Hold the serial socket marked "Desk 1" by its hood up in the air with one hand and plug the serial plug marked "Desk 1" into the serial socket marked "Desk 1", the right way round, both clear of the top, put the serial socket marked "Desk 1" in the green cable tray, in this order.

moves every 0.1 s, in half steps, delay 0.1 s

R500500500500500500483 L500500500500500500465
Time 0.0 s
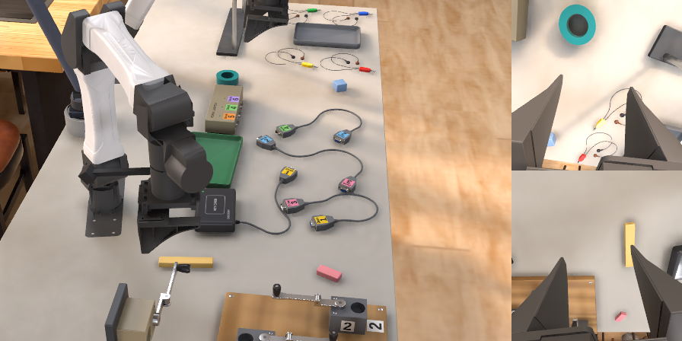C536 R457721499499600500492500600075 L498721693501600499492501600075

R509502507498498500500 L501498494503506495500
R521504519494494501500 L503496483510514486500
R541510542492488501500 L506494471517524477500
R557516564492482503500 L510492460522532470500
R572522584492476503500 L515494453525536466500
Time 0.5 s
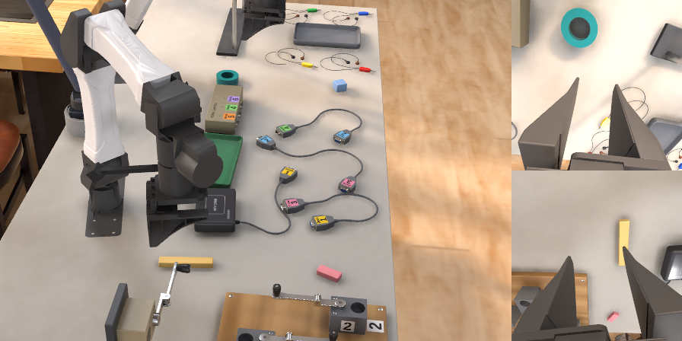C536 R461722503498600499486501599058 L497721689505600502498498600040

R582528596493474505500 L519494452527536463500
R587528604493472505500 L519494452528536461500
R589526603493474505500 L521490452528536459500
R589524603492474503500 L523490452528536459500
R587524604492474503500 L525488452528536457500
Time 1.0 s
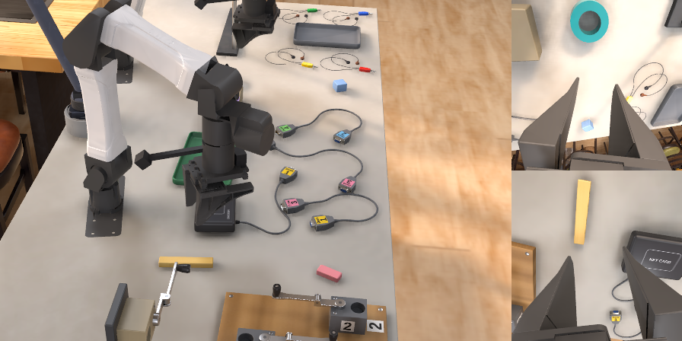C536 R477727523495600497462501592058 L495720678525596513520482596040

R589524603492474501500 L525488452528536459500
R589526605492474501500 L523486452528536457500
R588528606492472503500 L522486450528536457500
R582526609491472507500 L522484450526536457500
R580526609491470509500 L526482447526536457500
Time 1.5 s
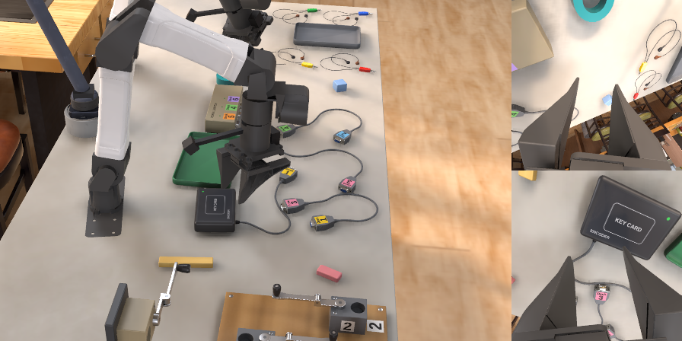C536 R496732546493599492440502580058 L495720667549585519537460584040

R582526607491470509500 L526478447526536457500
R581526603493468507500 L525476443526538457500
R580524599493464507500 L524476444526538457500
R573520590493464507500 L523474440526538457500
R563516577493466509500 L521474438526536457500
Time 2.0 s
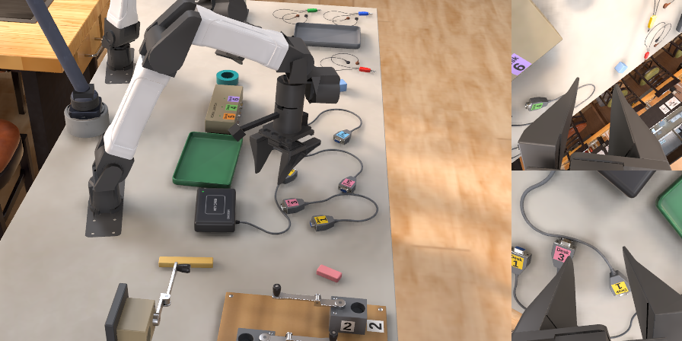C536 R512737565492599488425502566058 L495719658567572517545443568040

R550514561493470509500 L520476434526536457500
R538510549493474509500 L518478434526536459500
R528508538493480509500 L518478432526536459500
R521506529495482509500 L515478431526538459500
R516506522495486507500 L514478437522534462500
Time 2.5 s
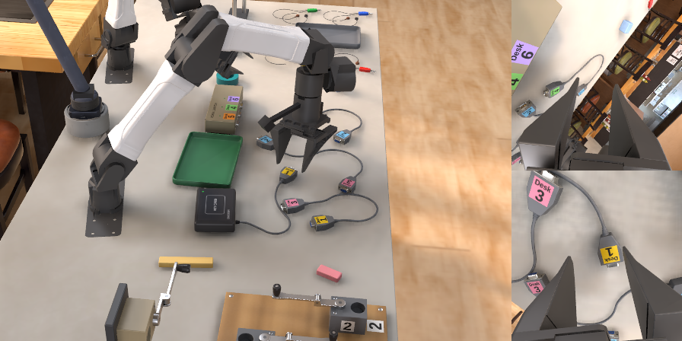C536 R523740579492599485415501552058 L495718645584554508545423544040

R509506517495488507500 L514478445517528467500
R506504511 L514476457512520474500
hold
hold
R497500496496496503500
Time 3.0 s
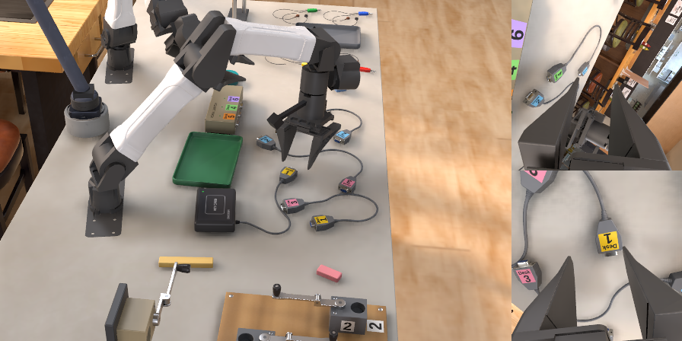C536 R525741582491598484413500549058 L496716638591542500540414532040

L506494497501500494500
hold
L502498500
hold
R498502498498500498500 L501496492503504493500
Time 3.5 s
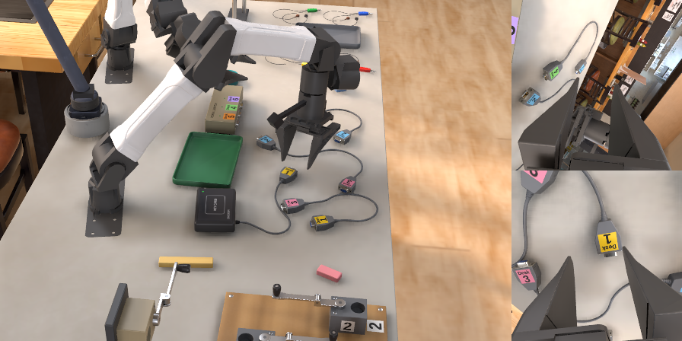C536 R525741582491598484412500548058 L497716638591541500538413532040

R496504503499502496500 L499496480508510489500
R493508505501504492500 L497494466515520481500
R491510509 L498492452518528475500
R493516509 L503486439522534470500
R497522509 L505480426519540467500
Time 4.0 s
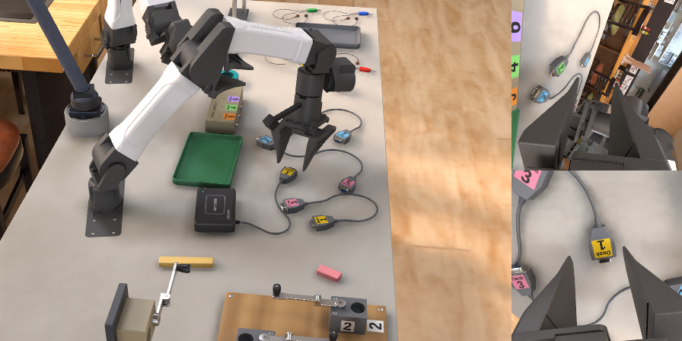C536 R522742582491598483413500549058 L495717634593536495536409521040

R503528506 L506474420519544465500
R505532505499504496500 L503472417518546463500
R507532505 L502470423517542465500
R507528503 L502468433513536470500
R504522501 L502470449508526476500
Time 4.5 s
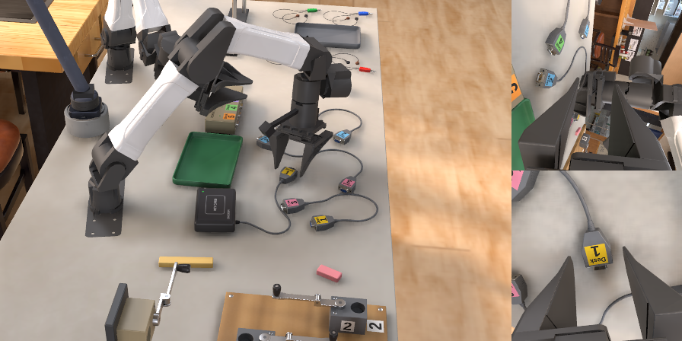C536 R522747583492598484413501550058 L495717623595521476522403501040

hold
hold
hold
R502504500498500498460 L498494490499504496500
R502500502500502498460 L498500476503508493500
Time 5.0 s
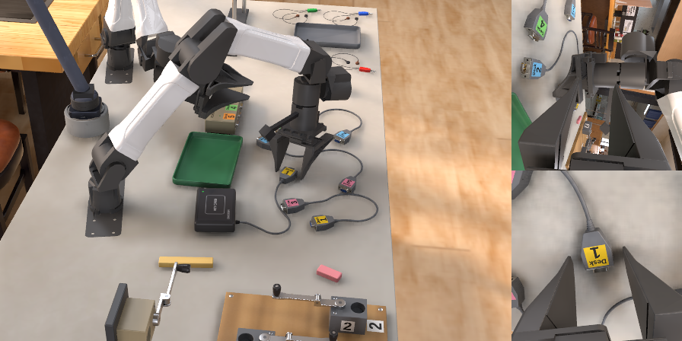C536 R522749583492598484413501550058 L495714618594515469514401497040

R502498502499502496460 L499506456505512491500
R504496501499502496468 L501506427510520486500
R502492502 L503504404513526480500
R500472500500504498500 L503500390514530475500
R493446495504506499500 L500498385516532471500
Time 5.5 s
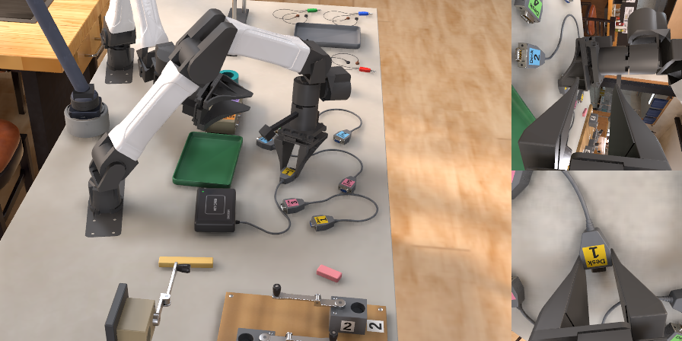C536 R522748583493598484413502550031 L495717607592511461507401490040

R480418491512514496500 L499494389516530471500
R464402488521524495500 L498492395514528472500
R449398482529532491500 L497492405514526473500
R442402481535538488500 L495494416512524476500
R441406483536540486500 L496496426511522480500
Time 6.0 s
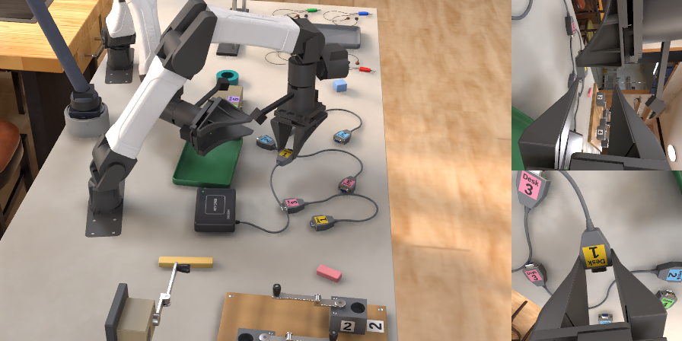C536 R518732580499600495420502560031 L496718588585502448491402481040

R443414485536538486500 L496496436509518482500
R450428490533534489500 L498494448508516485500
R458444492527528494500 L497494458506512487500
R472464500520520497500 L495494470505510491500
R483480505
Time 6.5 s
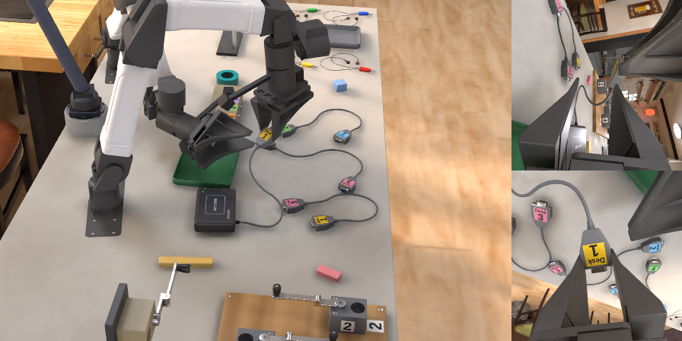C536 R510719576508599511432497573031 L496719580581498442482404478040

L496496490
hold
hold
R480498487495510505500 L486494486500512498500
R465500469489516508500 L474490478500524498500
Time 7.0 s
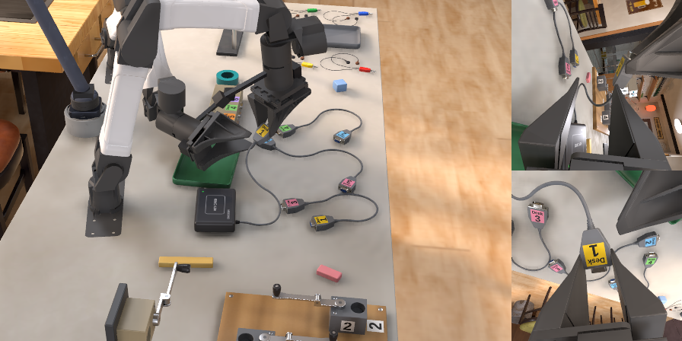C536 R509717576508599514434495575031 L495718579580498440481404477040

R448500450482526513500 L465490469502536498500
R435500437478532516500 L458486462499542496500
R433500434476534516500 L457486458499546496500
R433500436476534516500 L457490456499548496500
R440500443480530513500 L457488458499546496500
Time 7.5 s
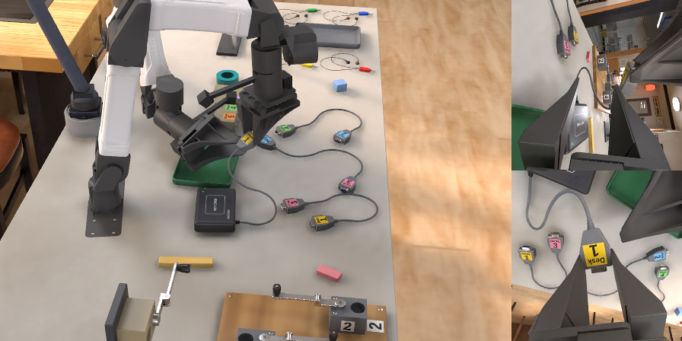C536 R500718568503600505446497584031 L490719575568500427477405479040

R450500453481526511500 L460486462499542496500
R466500467487518508500 L469486470497532496500
L478486479
R490498489494508503500
hold
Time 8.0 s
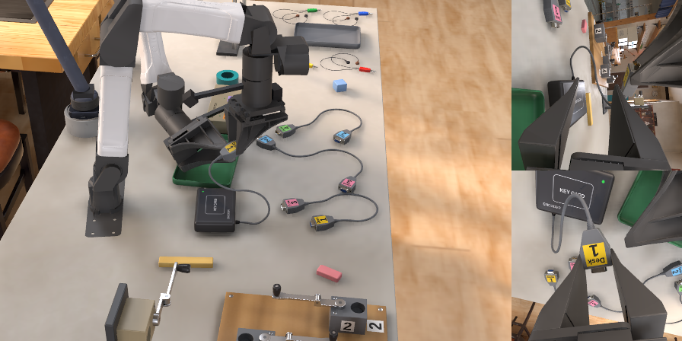C536 R493718561497600497456501590031 L485719570553500415473405483040

hold
L499490494496498513500
L502490488494492527500
R495498497 L505490483491488544500
L511498480490484554500
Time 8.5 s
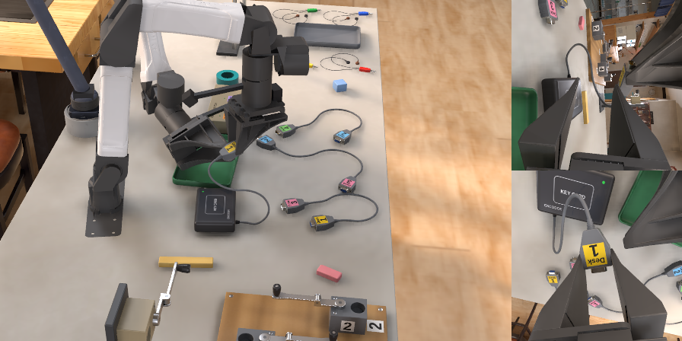C536 R493718561496600497457502590031 L484717568552500414477404486040

L519518477495484557500
L526536474499486555500
L526542470503490542500
L523542466505496530500
L517538469
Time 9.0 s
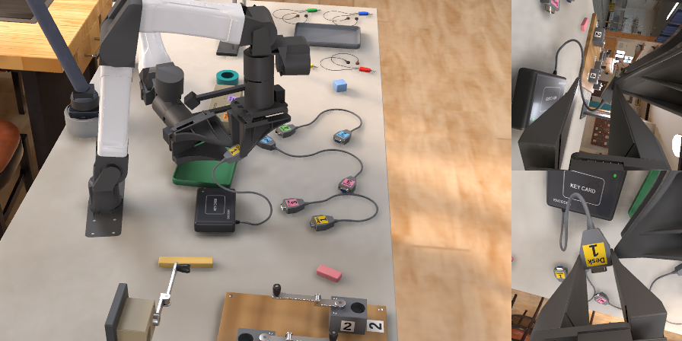C536 R495718559500600492457507590031 L488715562556509418504400492040

L512536472508504513500
hold
hold
L494534489
hold
